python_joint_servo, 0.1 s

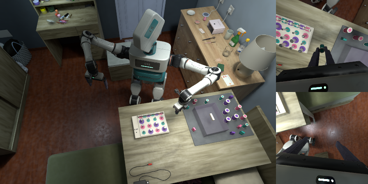R joints -15 124 30 107 -56 90 -149, 381 -355 252, 0 0 -100, 0 -100 0, 128. L joints 124 60 -113 106 -73 93 -87, 428 312 176, -1 1 -100, -77 64 1, 22. Torso joints 304. Base. Camera 1007 124 1375, -49 -12 -86, -22 98 -1
right.servo_j([-0.270, 2.157, 0.525, 1.871, -0.978, 1.578, -2.604])
right.gripper.move(0.128)
left.servo_j([2.164, 1.043, -1.976, 1.845, -1.265, 1.615, -1.516])
left.gripper.move(0.022)
torso.move(0.304)
base.move(0.000, 0.000, 0.000)

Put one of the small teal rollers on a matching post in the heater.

right.servo_j([-0.270, 2.155, 0.525, 1.870, -0.978, 1.579, -2.605])
left.servo_j([2.115, 0.899, -1.937, 1.793, -1.234, 1.571, -1.431])
left.gripper.move(0.013)
